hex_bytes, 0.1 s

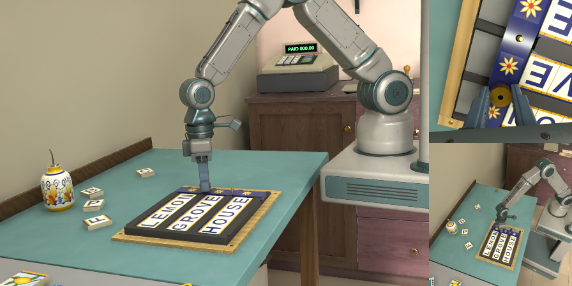R -53 357 1111, 0 100 0, 0 0 -100, 26. Base. Camera 398, -2 22 97, 100 8 0

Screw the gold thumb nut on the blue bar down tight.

8008008007FF7FFA94FFF800800800
